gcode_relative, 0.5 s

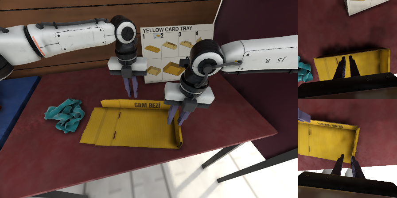R 385 -96 103, 1 9 -100, -5 -99 -10, 29. L 518 70 112, 0 -1 -100, -5 -100 1, 15. Base. Head 0 49. Camera 148 0 497, 66 0 -75, 0 -100 0

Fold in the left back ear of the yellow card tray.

T1 G91 G1 X29.4 Y70.7 Z-27.4 A15.6 B-0.8 C0.1 S28.6
T2 G91 G1 X30.0 Y48.9 Z-3.1
